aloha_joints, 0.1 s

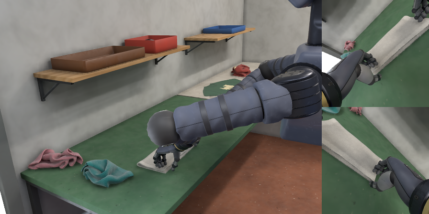R joints 69 44 -103 103 17 -52 85, 565 -161 24, 14 2 -99, 98 12 15, 30, tips 15 25 125, 21 69 125, 4 69 126, -13 70 122, -28 72 109. L joints 75 31 -112 104 18 -59 95, 546 72 24, 14 -2 -99, -98 16 -14, 30, tips 15 -24 124, 21 -70 125, 4 -70 125, -13 -70 122, -28 -72 109. Torso joints 725. Base. Camera -52 992 647, 53 -79 -32, -84 -54 -5
[1.312, 0.541, -1.955, 1.807, 0.313, -1.034, 1.666, 0.32, 0.015, -0.024, 0.124, 0.021, -0.070, 0.125, 0.004, -0.070, 0.125, -0.013, -0.070, 0.122, -0.028, -0.072, 0.109, 1.201, 0.776, -1.795, 1.806, 0.299, -0.910, 1.489, 0.31, 0.015, 0.025, 0.125, 0.021, 0.069, 0.125, 0.004, 0.069, 0.126, -0.013, 0.070, 0.122, -0.028, 0.072, 0.109, 0.725, 0.000, 0.000, 0.000]

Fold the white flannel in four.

[1.323, 0.541, -1.955, 1.810, 0.362, -1.032, 1.642, 0.39, 0.015, -0.021, 0.124, 0.021, -0.073, 0.125, 0.004, -0.073, 0.125, -0.013, -0.074, 0.122, -0.028, -0.076, 0.109, 1.216, 0.776, -1.801, 1.809, 0.351, -0.917, 1.461, 0.39, 0.015, 0.020, 0.125, 0.021, 0.073, 0.125, 0.004, 0.074, 0.126, -0.013, 0.074, 0.122, -0.028, 0.075, 0.109, 0.725, 0.000, 0.000, 0.000]
